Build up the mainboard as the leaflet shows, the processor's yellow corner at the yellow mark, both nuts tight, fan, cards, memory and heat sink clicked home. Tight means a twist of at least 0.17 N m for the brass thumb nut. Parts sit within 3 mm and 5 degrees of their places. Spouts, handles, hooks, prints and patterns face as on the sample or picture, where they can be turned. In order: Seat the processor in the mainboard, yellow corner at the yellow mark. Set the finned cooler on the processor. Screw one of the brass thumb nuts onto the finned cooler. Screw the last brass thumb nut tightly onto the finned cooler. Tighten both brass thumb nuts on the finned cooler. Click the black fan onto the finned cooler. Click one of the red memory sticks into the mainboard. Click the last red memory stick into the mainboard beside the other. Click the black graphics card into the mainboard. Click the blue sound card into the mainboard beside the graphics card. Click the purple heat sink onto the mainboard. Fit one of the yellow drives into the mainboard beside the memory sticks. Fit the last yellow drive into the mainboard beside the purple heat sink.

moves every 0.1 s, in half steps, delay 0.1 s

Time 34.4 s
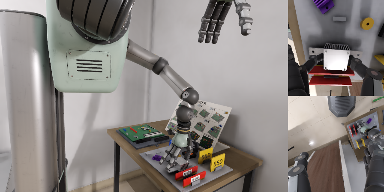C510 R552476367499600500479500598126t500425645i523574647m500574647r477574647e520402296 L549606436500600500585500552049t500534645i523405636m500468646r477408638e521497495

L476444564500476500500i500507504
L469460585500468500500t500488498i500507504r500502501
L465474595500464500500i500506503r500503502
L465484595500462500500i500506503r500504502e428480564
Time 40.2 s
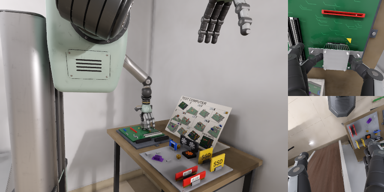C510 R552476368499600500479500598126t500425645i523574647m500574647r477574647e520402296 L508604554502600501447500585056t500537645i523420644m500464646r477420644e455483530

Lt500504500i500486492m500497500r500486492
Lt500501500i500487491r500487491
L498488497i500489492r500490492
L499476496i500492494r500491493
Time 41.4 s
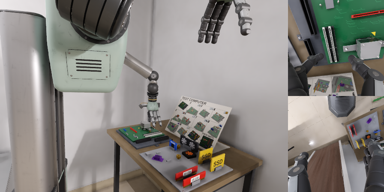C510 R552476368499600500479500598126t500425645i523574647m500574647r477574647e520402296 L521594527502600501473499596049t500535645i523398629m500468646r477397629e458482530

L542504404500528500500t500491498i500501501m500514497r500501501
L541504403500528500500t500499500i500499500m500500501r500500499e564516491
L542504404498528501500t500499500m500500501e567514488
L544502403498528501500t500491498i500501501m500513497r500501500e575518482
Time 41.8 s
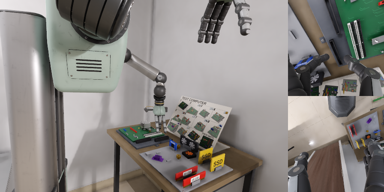C510 R552476368499600500479500598126t500425645i523574647m500574647r477574647e520402296 L530596507502600500494500600036t500528644i523397629m500474647r477400631e470485528

L542504401500528500500t500475491i500506505m500537483r500501501
L542504407500528500500t500500501i500501500m500499500r500496497
L540506405500528503500t500506502i500499499r500496496
L542506404501528502500
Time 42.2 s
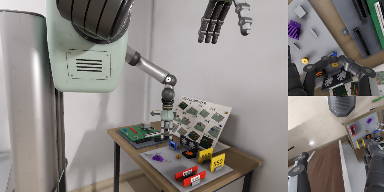C510 R552476368499600500479500598126t500425645i523574647m500574647r477574647e520402296 L540597486501600500515500599016t500520643i523400631m500486644r477400632e487490522

L542510404500528500500r500496496
L540516405500526500500m500496501r500496496
L536526416500524500500r500496496e574524445
L530536431500520500500e562526447
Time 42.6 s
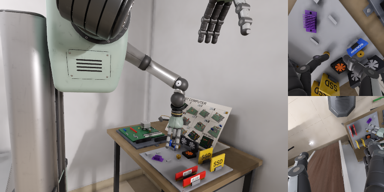C510 R552476367499600500479500598126t500425645i523574647m500574647r477574647e520402296 L549601466500600500535500594032t500526645i523398629m500476646r477401633e503496512

L518536455500514500500e541522461
L505530481
L500516497
Lr500496496
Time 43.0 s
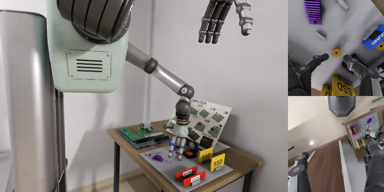C510 R552476367499600500479500598126t500425645i523574647m500574647r477574647e520402296 L552608460500600500541500591032t500526645i523398629m500476647r477402633e509499506

hold
Lr500494494
hold
L499504498
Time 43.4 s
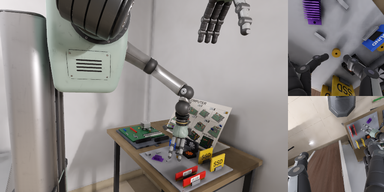C510 R552476367499600500479500598126t500425645i523574647m500574647r477574647e520402296 L552608460500600500541500591033t500526645i523398629m500476647r477401633e508499507

L499512498r500496496
L497520500
L497524500
L499522498
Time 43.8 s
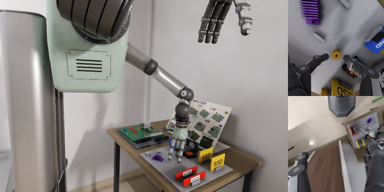C510 R552476367499600500479500598126t500425645i523574647m500574647r477574647e520402296 L552612460500600500541500591033t500526645i523398629m500476647r477401633e509502505

L499516498m500501500
L499510498500502500500t500496500m500504500r500496496
Lt500493500m500508500
L499498498t500490500m500505500
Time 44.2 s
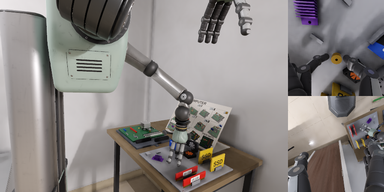C510 R552476367499600500479500598126t500425645i523574647m500574647r477574647e520402296 L552615460500600500541500591027t500524645i523398629m500479647r477402633e509503504

Lt500496500m500505500
Lt500501500m500501500
Lt500498499i500502502m500509497r500497497
Lt500493497i500506505m500514494r500500499
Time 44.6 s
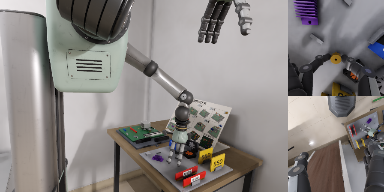C510 R552476367499600500479500598126t500425645i523574647m500574647r477574647e520402296 L552615460500600500541500591022t500521645i523398629m500482647r477402633e509503505

L499490498t500489496i500506505m500516493r500503503
L497478500i500506505m500514495r500505503
L495458509t500489496i500506505r500504503
L489444521i500507505r500505503
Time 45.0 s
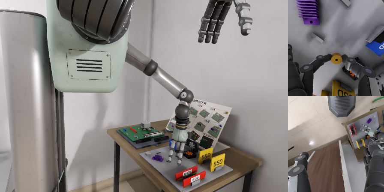C510 R552476367499600500479500598126t500425645i523574647m500574647r477574647e520402296 L552610461500600500541500591019t500520644i523405635m500484646r477408637e508501506

L477444546t500490497i500507505r500507504
L466452570500502500500i500507504m500515495r500505503
L461466583i500506504r500506503
L459476590i500505503m500515494r500506503
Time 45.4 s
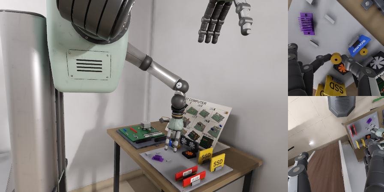C510 R552476367499600500479500598126t500425645i523574647m500574647r477574647e520402296 L546600475500600500542500591018t500519644i523413641m500483646r477414641e497493517

L457488589i500505503e437472539
L457492592i500503501r500505503
L460492589
L459494590i500502501r500504501
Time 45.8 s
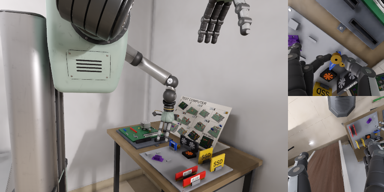C510 R552476368499600500479500598126t500425645i523574647m500574647r477574647e520402296 L537598495500600500542500591018t500519644i523418643m500483646r477420644e481488525

L457494589i500504502r500501500
L457494592
L457494589502502499500r500500501
L457494589
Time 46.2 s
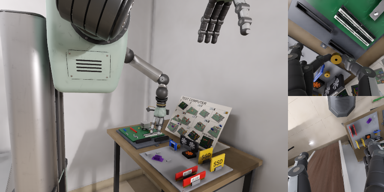C510 R552476368499600500479500598126t500425645i523574647m500574647r477574647e520402296 L528597515500600500543500590018t500519644i523421645m500483646r477421645e468484529

L457496589
L459500587i500501500r500499499
L461508583
L467514571
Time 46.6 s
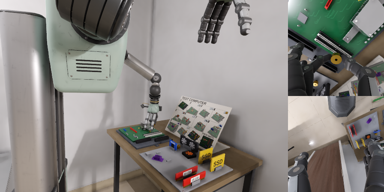C510 R552476368499600500479500598126t500425645i523574647m500574647r477574647e520402296 L519598534500600500543500590018t500520644i523422645m500483646r477421645e459482530

L478520547r500501500
L491522517e514502499
L497514500
hold
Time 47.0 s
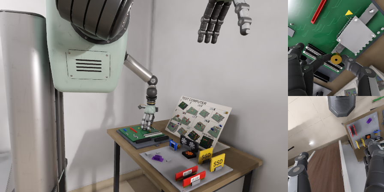C510 R552476368499600500479500598126t500425645i523574647m500574647r477574647e520402296 L516603541500600500543500590018t500520644i523422645m500483646r477422645e460482530

L498498497
hold
hold
hold
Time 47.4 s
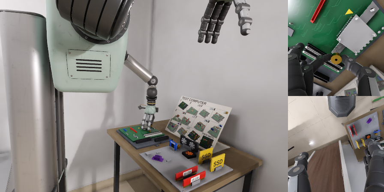C510 R552476368499600500479500598126t500425645i523574647m500574647r477574647e520402296 L516603541500600500543500590018t500520644i523422645m500483646r477422645e460483530

L499500498
L499504498
L499506498
L498506497
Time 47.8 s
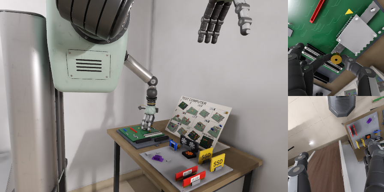C510 R552476368499600500479500598126t500425645i523574647m500574647r477574647e520402296 L516604541500600500543500590018t500520644i523422645m500483646r477422645e460483530

L498506497
L499508498
L499508498
L498508497
